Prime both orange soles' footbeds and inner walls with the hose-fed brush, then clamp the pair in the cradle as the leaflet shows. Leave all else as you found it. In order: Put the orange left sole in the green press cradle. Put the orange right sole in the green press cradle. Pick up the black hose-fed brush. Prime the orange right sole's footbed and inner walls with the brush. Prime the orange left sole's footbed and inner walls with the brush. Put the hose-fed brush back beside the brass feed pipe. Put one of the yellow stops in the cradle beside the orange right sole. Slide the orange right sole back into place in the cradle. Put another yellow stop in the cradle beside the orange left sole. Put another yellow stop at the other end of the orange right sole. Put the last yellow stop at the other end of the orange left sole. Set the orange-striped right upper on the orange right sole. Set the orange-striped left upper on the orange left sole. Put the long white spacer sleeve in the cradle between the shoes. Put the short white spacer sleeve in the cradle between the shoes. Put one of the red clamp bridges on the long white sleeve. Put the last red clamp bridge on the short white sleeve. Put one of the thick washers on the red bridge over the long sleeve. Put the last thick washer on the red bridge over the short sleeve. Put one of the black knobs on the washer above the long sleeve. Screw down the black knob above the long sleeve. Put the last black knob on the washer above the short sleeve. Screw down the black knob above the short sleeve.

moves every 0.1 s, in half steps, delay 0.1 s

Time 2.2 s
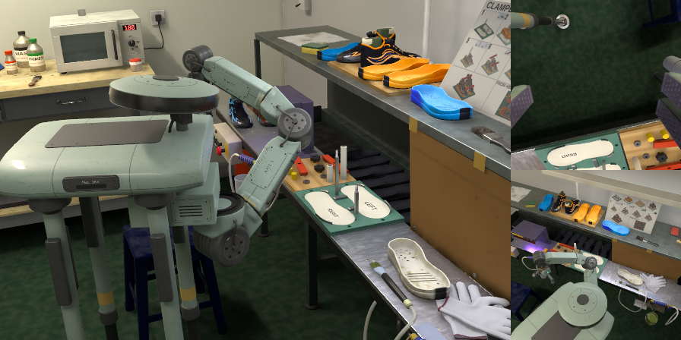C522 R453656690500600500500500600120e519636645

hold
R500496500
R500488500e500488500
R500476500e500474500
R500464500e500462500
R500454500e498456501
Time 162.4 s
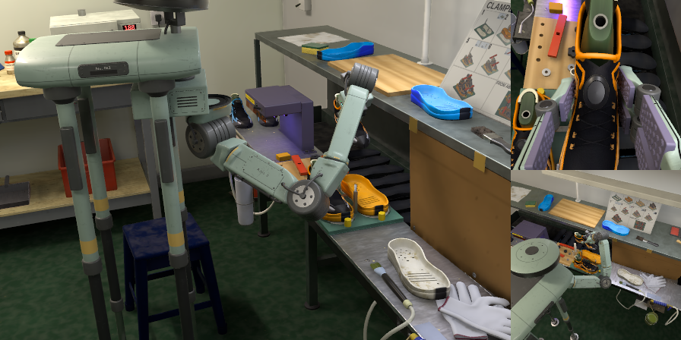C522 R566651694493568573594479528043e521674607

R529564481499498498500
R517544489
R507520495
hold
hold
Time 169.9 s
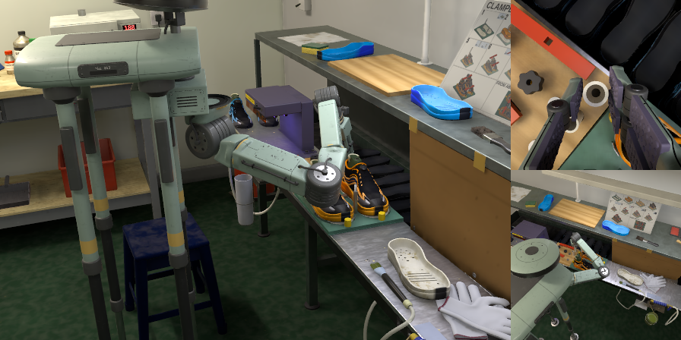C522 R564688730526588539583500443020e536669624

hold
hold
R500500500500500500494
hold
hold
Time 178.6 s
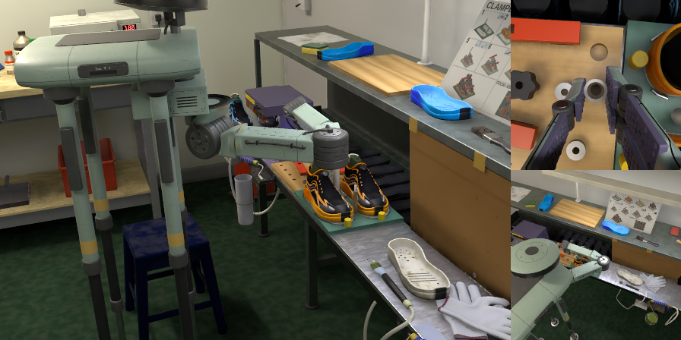C522 R551700726542589516536500407020e541645627

R500500500500500500494
hold
hold
hold
hold
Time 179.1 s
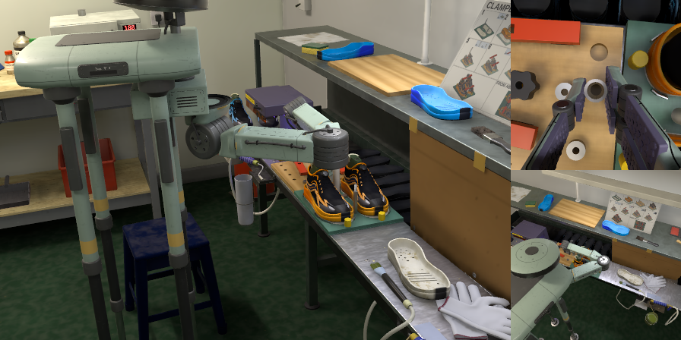C522 R551700726542589516536500407020e541645627

hold
R499480498
R497460493
R490438478500496500500
R482426464500492500500
R478414453500488500500
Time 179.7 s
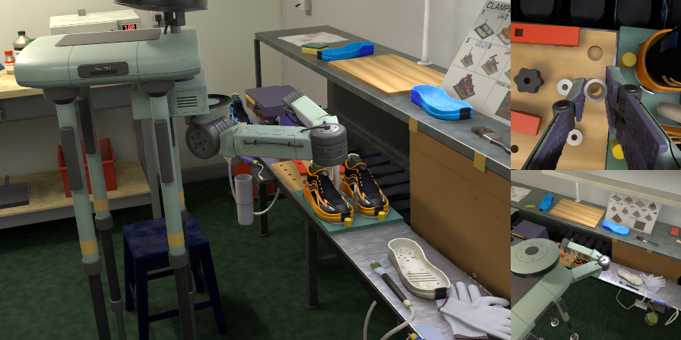C522 R550690723542589517538500407020e540641625

R477412449500488500500
R479410444500488500500
R481416439500488500500e452492441
R488430428498488501500
R497446413499486503500
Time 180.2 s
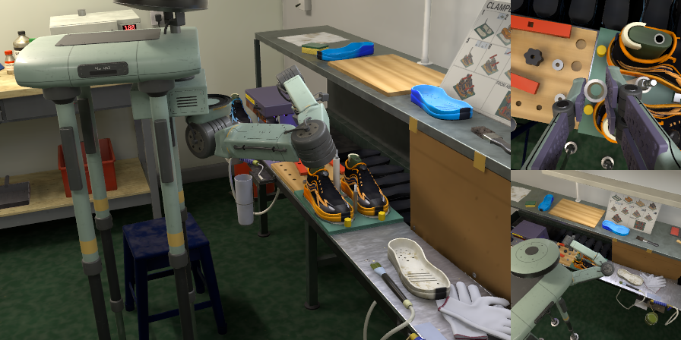C522 R544666706540589522548500413020e526635606

R507466404501486502500
R516482396500488500500
R523496395500490500500
R530506399498488501500
R545518404498488501500
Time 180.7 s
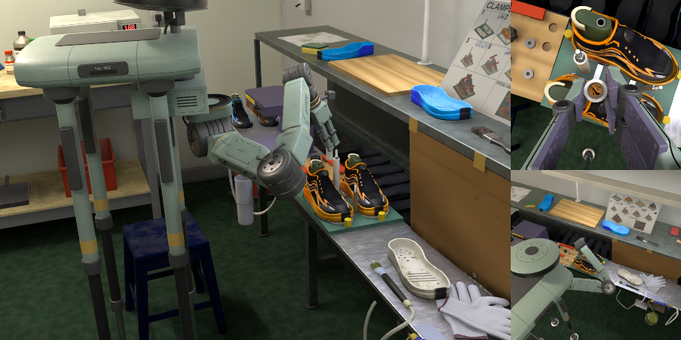C522 R548662680537589527558500419020e503650587

R559526418498488501500e452562482
R564532431500490500500e470556494
R561532445499492498500
R542532465499496498500
R520530486
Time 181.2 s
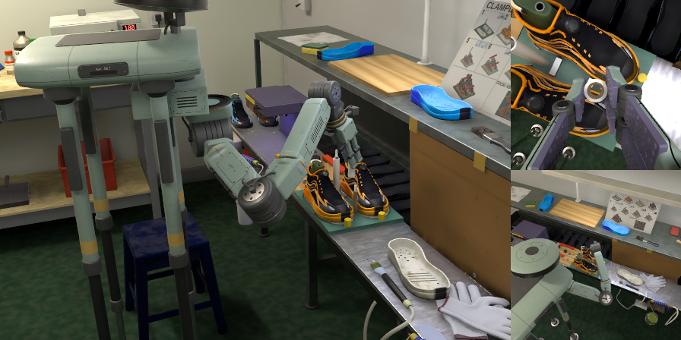C522 R562669664534589530565501424020e494663585

R506520498
hold
R500500500
R500500500500498500500
hold
hold
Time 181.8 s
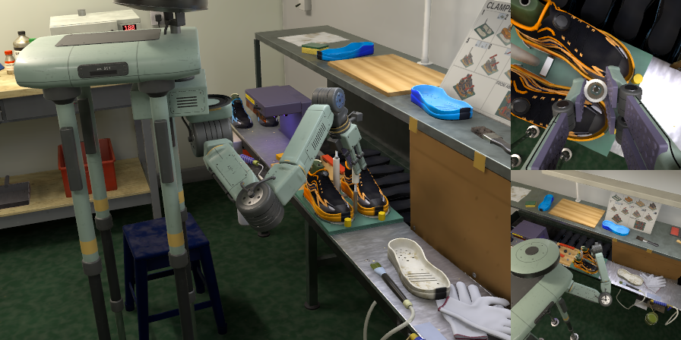C522 R563672663534589530566500425020e494664585

R500512500
R500526500
R500534500
R502536499
R501552502
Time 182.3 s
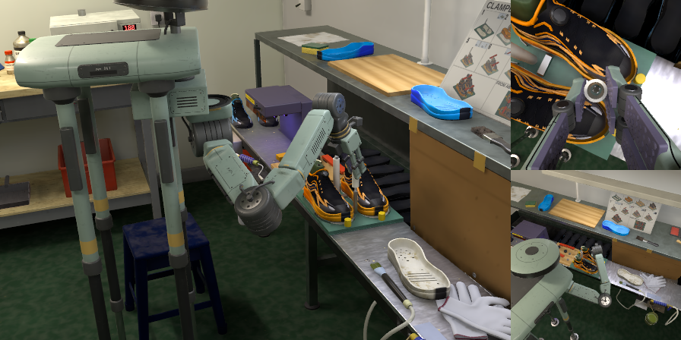C522 R563677663534589530566500425020e491669585

R500566500
R500574500
R500570500
R500556500
R500534500
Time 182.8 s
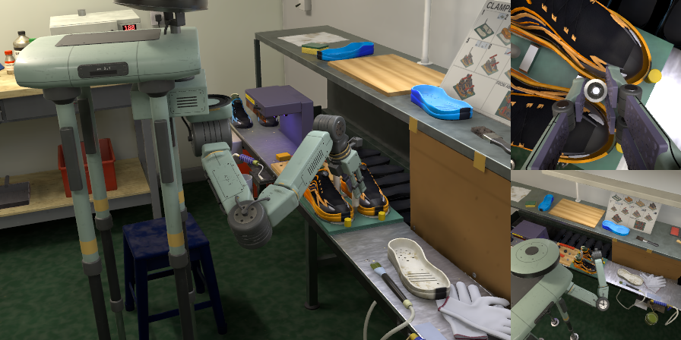C522 R563694664534589530566500425020e485679587

R500522500
R500520500
hold
hold
R501504502
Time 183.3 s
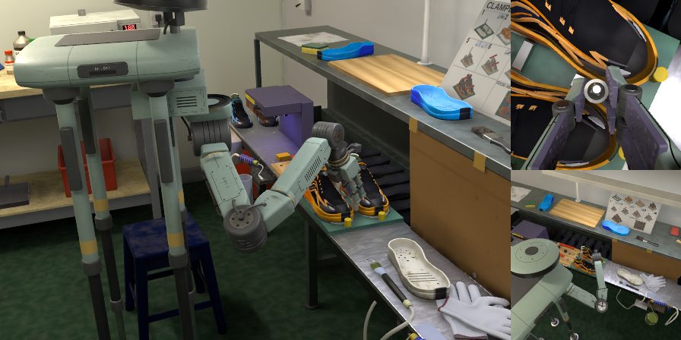C522 R563697663535589530566500425020e484681587

R500482500
R502484499
R504496500
R505500502
R505498502
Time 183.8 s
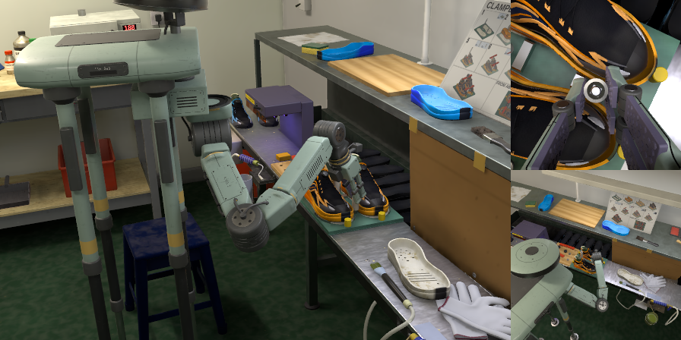C522 R563695663534589530566500425019e486679587

hold
hold
R503500501
R497500499
R497502499
R497506499
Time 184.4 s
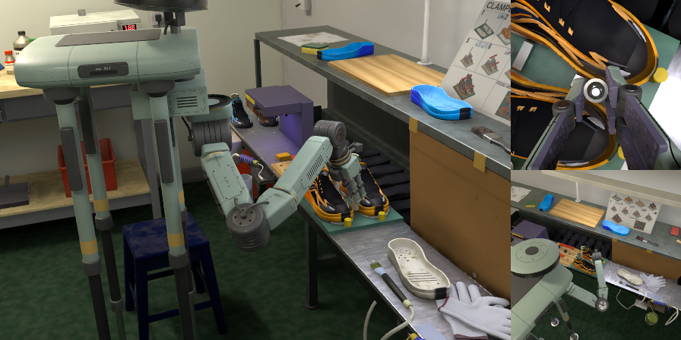C522 R563695663534589530566500425019e485679587

R498508501e498510505
R500510500e498512505
R500512500
R500510500
R500506500
